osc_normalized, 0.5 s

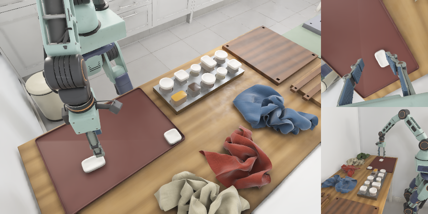R 506 -200 97, 0 1 -100, 93 -37 0, 68. Base. Camera 868 -256 669, -48 40 -78, 62 79 2

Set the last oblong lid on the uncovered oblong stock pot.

[0.057, -0.223, -0.291, -0.002, -0.001, 0.325, 0.02, 0.000, 0.000, 0.000]
